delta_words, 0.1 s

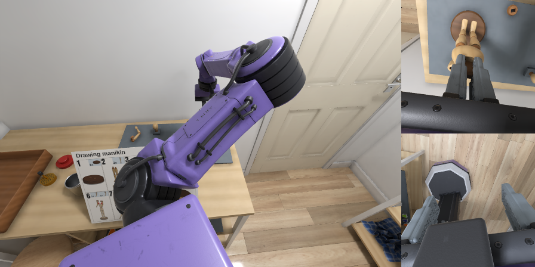R 481 351 -165, 0 100 0, 47 0 -88, 94. L 26 463 564, 0 100 -1, -100 0 -2, 11. Base. Head 62 47. Camera 722, 0 73 69, 100 0 0

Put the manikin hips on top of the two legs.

R right 0 L down 6 tipaway 0 close 11 B500500500
